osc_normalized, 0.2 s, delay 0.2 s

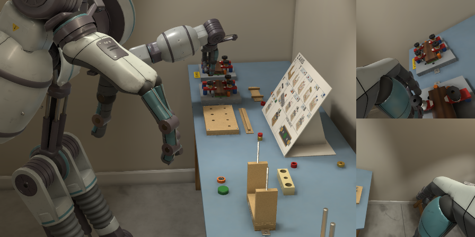R 470 -600 1353, 1 1 -100, 96 -26 1, 119, tips 21 -14 152, 30 130 154, 6 130 155. L 226 916 919, -1 0 -100, 52 -85 0, 24, tips 21 -36 153, 33 -79 155, 8 -81 154. Base. Camera 742 -1220 1696, -28 86 -42, 96 29 -3

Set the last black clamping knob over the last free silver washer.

[0.000, 0.000, 0.000, 0.000, 0.000, 0.000, -1.00, 0.000, 0.000, 0.000, 0.000, 0.000, 0.000, 0.000, 0.000, 0.000, -0.004, 0.000, 0.003, 0.005, 0.000, 0.002, 0.86, 0.000, 0.000, 0.000, 0.000, 0.000, 0.000, 0.000, 0.000, 0.000, 0.000, 0.000, 0.000]
